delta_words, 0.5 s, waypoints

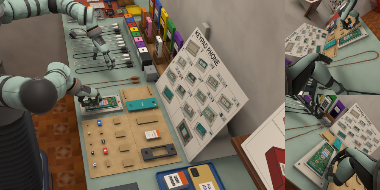R -160 884 913, 4 100 1, 98 -4 19, 4, tips 15 27 90, 16 50 92, 6 37 54. L -138 851 1143, 0 100 0, -76 0 66, 81, tips 13 10 103, 18 -89 104, 3 -90 105. Base. Camera 922, 2 67 74, 100 -4 0

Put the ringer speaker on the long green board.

R left 14 down 12 away 28 tipnear 1 ccw 1 close 4t501504498i501496498m500500501 L right 0 tipaway 0 B500500500
